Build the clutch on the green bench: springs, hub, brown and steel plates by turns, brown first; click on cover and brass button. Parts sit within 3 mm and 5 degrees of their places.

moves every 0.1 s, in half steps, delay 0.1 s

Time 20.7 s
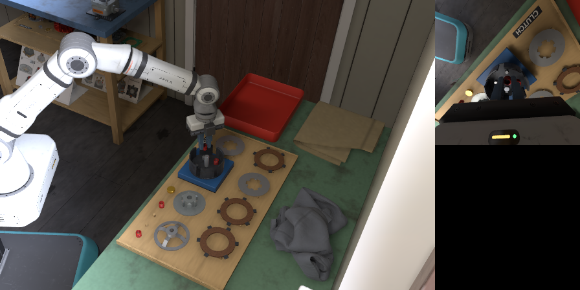C543 R501776537500600501592500539015e415683525

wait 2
R497516501
R495532502
R495540502
R497534501
R500526500
R500520500
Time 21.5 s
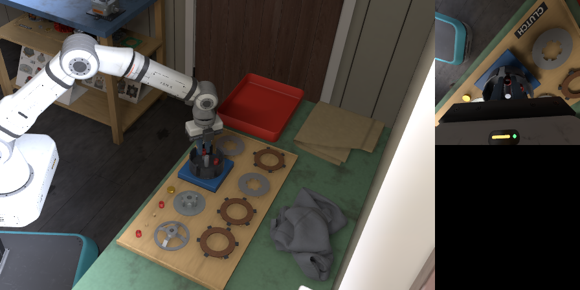C543 R500782537500600501592500539015e416684526

R500516500
R500516500
R500514500
hold
hold
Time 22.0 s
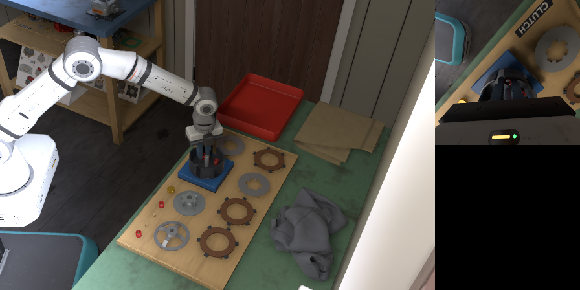C543 R500787537500600501592500539015e418686526

hold
R498498499500500500510
R498498499500500500507
hold
R500500500
hold
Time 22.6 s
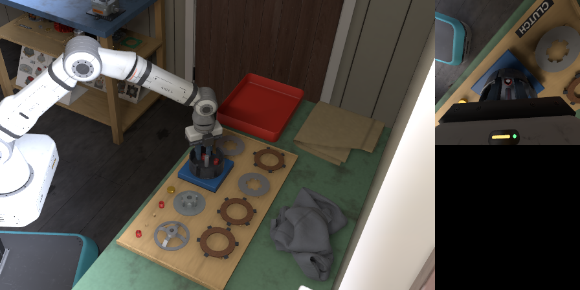C543 R500787537500600501592500539023e418686526

hold
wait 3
R500466500
R500432500500500500508
R497410496
R492416489500494500500
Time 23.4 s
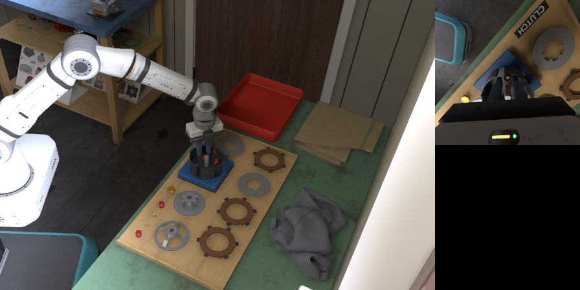C543 R500781537500600501592500539022e416684525

R477442465500482500500
R458474438498470499500
R447504420498462499500
R445520419499460502500
R445530419499460502500
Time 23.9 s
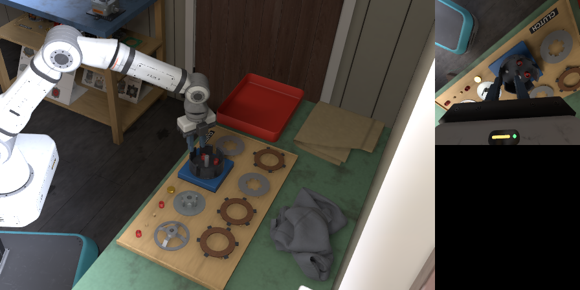C543 R493769526501600500583499555030e407675520

R446530417498460499500
R446530417498460499500
R445532419500460500500
R449534421499460502500
R449534425497462501500
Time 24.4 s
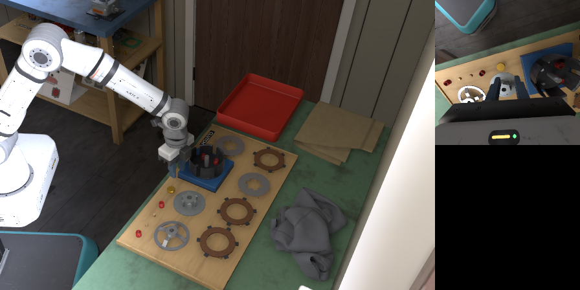C543 R478777506500600501559499581030e399670511

R461534442498470499500
R472532460498480499500
R486522478500490500500
R493510490499496502500
hold
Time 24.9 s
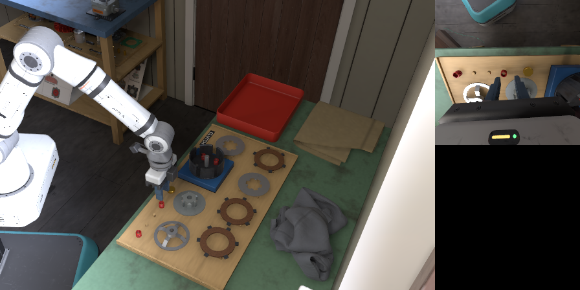C543 R469785493500600500538500592030e397669506

hold
hold
hold
R496514494
R493530488
R494540489
